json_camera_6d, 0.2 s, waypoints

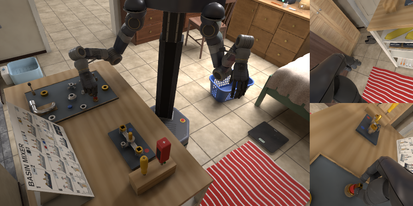R -343 -51 1174, -4 71 70, 54 60 -59, 0, tips 15 37 124, 16 56 125, 6 44 67, -10 40 59, -21 40 53. L 401 -75 1075, -4 72 69, 13 -68 72, 96, tips 15 12 123, 21 -106 124, 4 -106 125, -13 -107 122, -28 -104 102. Base. Camera 1693, 4 -72 -70
{"right": {"position": [-0.343, -0.051, 1.174], "rotation": [0.842, -0.356, 0.407, 0.539, 0.603, -0.588], "gripper": 0.000, "thumb": [0.015, 0.037, 0.124], "index": [0.016, 0.056, 0.125], "middle": [0.006, 0.044, 0.067], "ring": [-0.010, 0.040, 0.059], "little": [-0.021, 0.040, 0.053]}, "left": {"position": [0.401, -0.075, 1.075], "rotation": [-0.990, -0.122, 0.066, 0.132, -0.683, 0.718], "gripper": 0.096, "thumb": [0.015, 0.012, 0.123], "index": [0.021, -0.106, 0.124], "middle": [0.004, -0.106, 0.125], "ring": [-0.013, -0.107, 0.122], "little": [-0.028, -0.104, 0.102]}, "base": [0.000, 0.000, 0.000]}

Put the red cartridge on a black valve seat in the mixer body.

{"right": {"position": [-0.342, -0.066, 1.158], "rotation": [0.841, -0.355, 0.408, 0.539, 0.604, -0.587], "gripper": 0.000, "thumb": [0.017, 0.054, 0.118], "index": [0.019, 0.040, 0.119], "middle": [0.006, 0.044, 0.064], "ring": [-0.010, 0.041, 0.058], "little": [-0.021, 0.041, 0.052]}, "left": {"position": [0.401, -0.075, 1.075], "rotation": [-0.990, -0.122, 0.066, 0.132, -0.683, 0.718], "gripper": 0.096, "thumb": [0.015, 0.012, 0.123], "index": [0.021, -0.106, 0.124], "middle": [0.004, -0.106, 0.125], "ring": [-0.013, -0.107, 0.122], "little": [-0.028, -0.104, 0.102]}, "base": [0.000, 0.000, 0.000]}
